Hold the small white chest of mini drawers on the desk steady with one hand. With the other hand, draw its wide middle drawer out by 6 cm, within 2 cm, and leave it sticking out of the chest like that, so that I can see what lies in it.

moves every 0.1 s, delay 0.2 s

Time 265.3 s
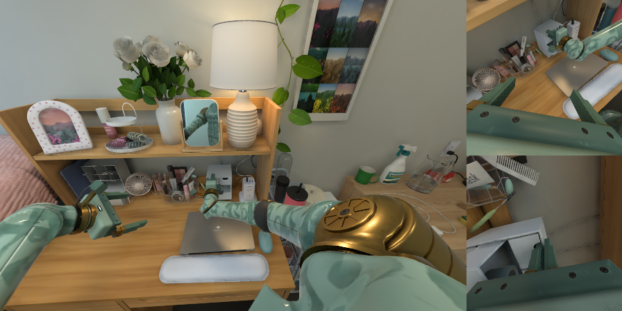C532 R472639421494500600500400500004e527604330 L420608339532562571570535438110e412591230

R500503499
R500504499
R501504499
R500503499
R501501499
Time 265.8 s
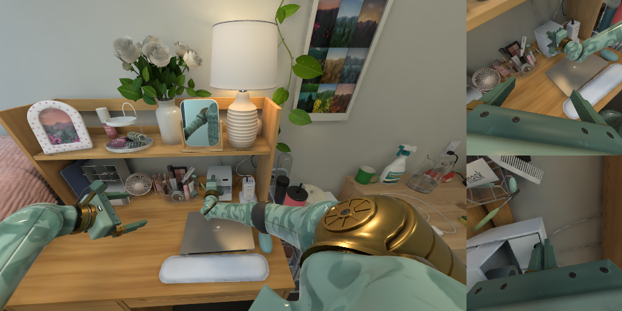C532 R472641421494500600500400500004e525604329 L420608339532562571570535438110e412591230

R501499500
R501499500
hold
hold
hold
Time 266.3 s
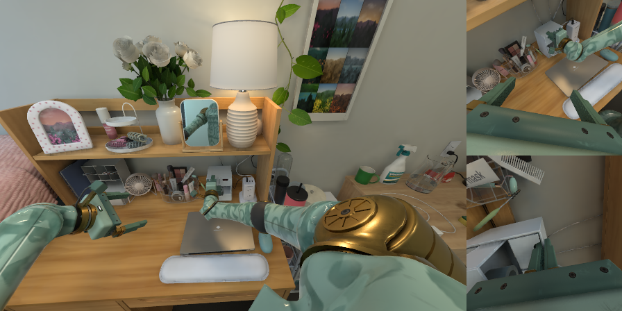C532 R472642421494500600500400500004e525604329 L420608339532562571570535438110e412591230

hold
R501500499500500501510
hold
hold
hold
hold
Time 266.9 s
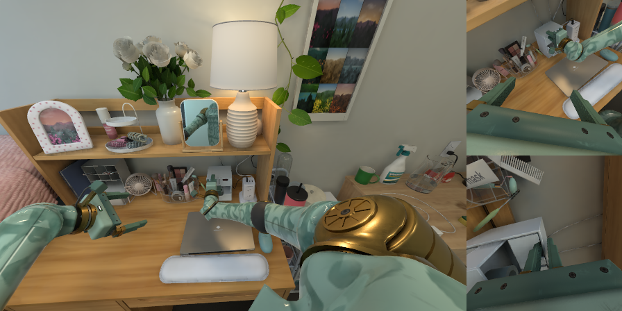C532 R472641421494500600500400500013e525604329 L420607339532562571570535438110e412591230

hold
R501499498
R501497497
R500498493
R500498487
R501499480
R502499473
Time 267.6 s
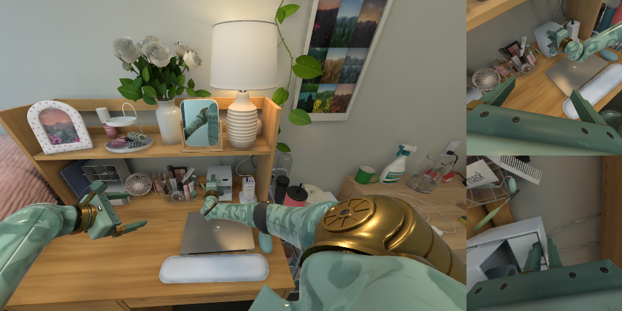C532 R472641420494500600500400500014e527604329 L420608339532562571570535438110e412591230

R502496468
R502492464500500500516
R502490460
R501489457501500500540
R501489455501500500540
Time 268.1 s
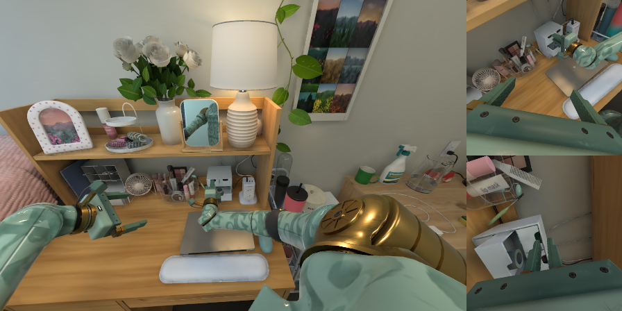C532 R473640405494501600500400501019e537609325 L420607339532562571570535438110e412591230

R501490456501500500540
R501491463501500500540e509508487
R501493472e505505491
R500496484
hold
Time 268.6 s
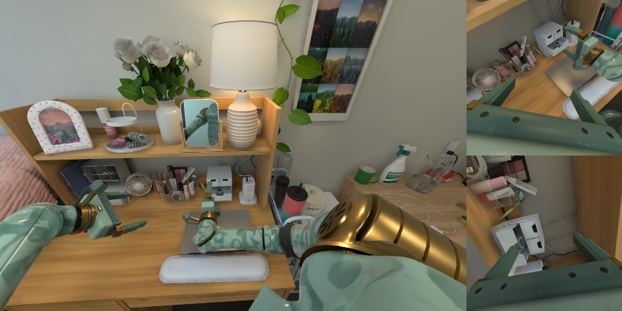C532 R474634383494500600500400500110e546615318 L420607339532562571570535438110e412591230

hold
hold
hold
hold
R500500500
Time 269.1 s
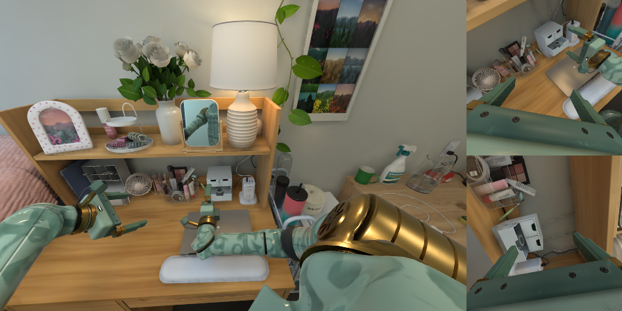C532 R474634379494500600500400500110e547616316 L420608339532562571570535438110e412591230

hold
R500500500
hold
hold
hold
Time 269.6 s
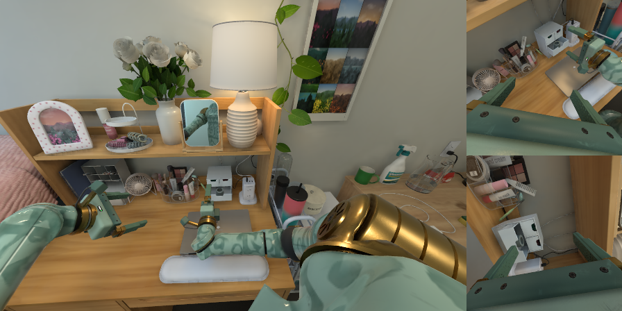C532 R474634380494500600500400500110e547616316 L420608339532562571570535438110e412591230

done
